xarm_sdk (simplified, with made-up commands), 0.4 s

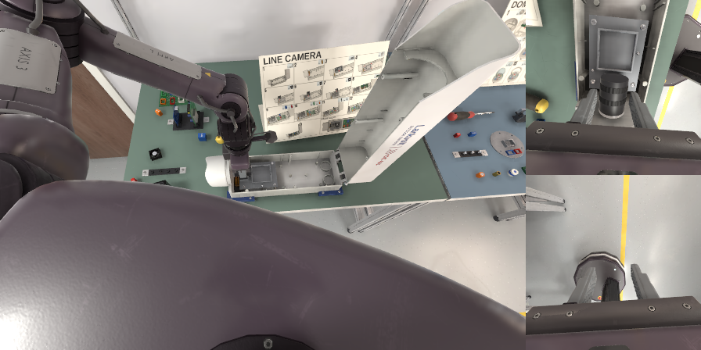R 109 -540 1054, -1 0 -100, -87 -50 0, 50. L 381 186 962, 0 0 -100, -91 -42 0, 47. Base. Head 20 66. Camera 110 19 1599, 38 14 -91, 34 -94 0
right.set_servo_cartesian([109.4, -540.3, 1053.7, 179.7, 0.2, -59.9])
right.set_gripper_position(389)
left.set_servo_cartesian([381.2, 186.0, 962.0, 179.9, 0.1, -65.4])
left.set_gripper_position(363)
base.move(0.0, 0.0, 0.0)
head.move(20.0, 65.9)

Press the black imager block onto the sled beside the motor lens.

right.set_servo_cartesian([109.2, -540.7, 1053.4, 179.8, 0.1, -59.9])
left.set_servo_cartesian([353.1, 229.7, 1024.0, 180.1, 0.1, -46.8])
left.set_gripper_position(509)
base.move(-0.1, 0.1, 0.0)
